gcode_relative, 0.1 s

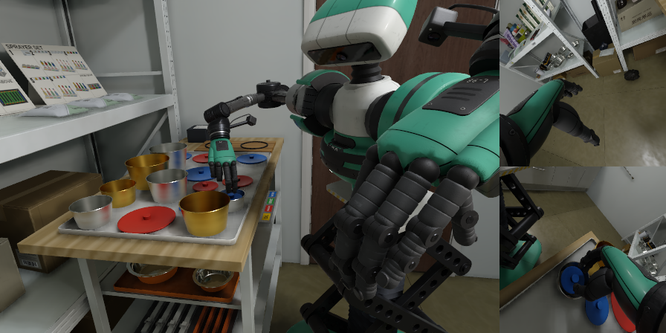R 356 -188 73, -1 -1 -100, 13 99 -1, 31, tips 15 23 124, 24 71 125, 7 68 125, -10 41 61, -22 40 55. L 350 459 268, 0 0 -100, -100 0 0, 96, tips 15 12 123, 21 -106 124, 4 -106 125, -13 -107 122, -28 -104 102. Base. Camera 528 629 414, -26 -91 -32, -96 29 -4

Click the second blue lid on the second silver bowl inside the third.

T1 G91 G1 X-0.5 Y0.6 Z9.4 A0.0 B0.0 C0.0 S28.9
T1 M100 (little) 0.2 -0.6 1.6
